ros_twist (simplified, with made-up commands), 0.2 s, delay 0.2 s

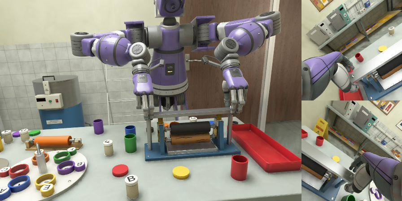R 534 -151 957, 0 0 -100, 100 0 0, 46, tips 15 16 124, 24 77 125, 7 77 125, -10 41 66. L 535 143 958, 0 0 -100, -100 0 0, 45, tips 15 -17 124, 24 -77 125, 6 -77 125, -10 -40 66. Base. Camera 1190 -167 1190, -96 4 -28, 6 100 -5

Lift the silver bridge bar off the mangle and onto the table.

right_twist: {linear: {x: 0.000, y: 0.000, z: 0.000}, angular: {x: 0.00, y: 0.00, z: 0.00}}
right_gripper: {position: 0.025}
right_thumb: {thumb_x: 0.000, thumb_y: 0.045, thumb_z: 0.000}
right_index: {index_x: 0.000, index_y: -0.048, index_z: 0.000}
right_middle: {middle_x: 0.000, middle_y: -0.047, middle_z: 0.000}
right_ring: {ring_x: 0.000, ring_y: 0.000, ring_z: 0.000}
left_twist: {linear: {x: 0.000, y: 0.000, z: 0.000}, angular: {x: 0.00, y: 0.00, z: 0.00}}
left_gripper: {position: 0.024}
left_thumb: {thumb_x: 0.000, thumb_y: -0.045, thumb_z: 0.000}
left_index: {index_x: 0.000, index_y: 0.047, index_z: 0.000}
left_middle: {middle_x: 0.000, middle_y: 0.042, middle_z: 0.000}
left_ring: {ring_x: 0.000, ring_y: 0.000, ring_z: 0.000}
cmd_vel: {linear: {x: 0.000, y: 0.000}, angular: {z: 0.00}}
